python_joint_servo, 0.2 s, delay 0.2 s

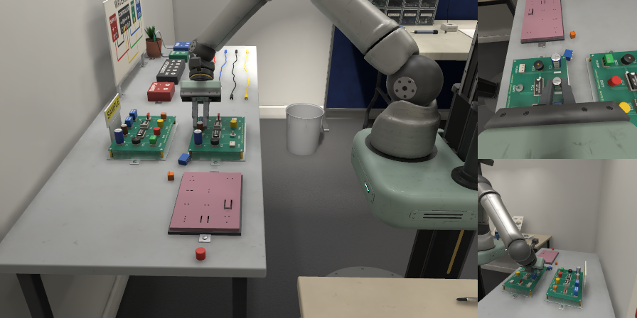R joints 39 50 12 88 30 71 -137, 540 -143 63, -1 70 -71, 100 2 0, 16. Torso joints 448. Base. Camera 409 906 559, 2 -87 -50, -100 -2 0
arm.servo_j([0.683, 0.869, 0.216, 1.533, 0.522, 1.236, -2.395])
arm.gripper.move(0.016)
torso.move(0.448)
base.move(0.000, 0.000, 0.000)

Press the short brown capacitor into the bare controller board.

arm.servo_j([0.683, 0.873, 0.214, 1.534, 0.523, 1.231, -2.391])
arm.gripper.move(0.000)
